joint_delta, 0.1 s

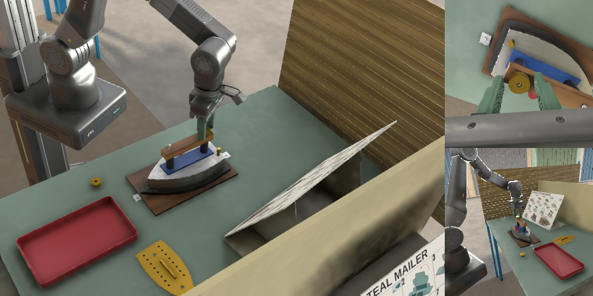R joints -4 33 85 0 63 -2, 553 -36 145, 0 0 -100, 9 -100 0, 40. Torso joints 460. Base. Camera 1009 -903 1036, -30 65 -70, 87 48 7

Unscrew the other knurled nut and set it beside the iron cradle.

R500499500500501500460
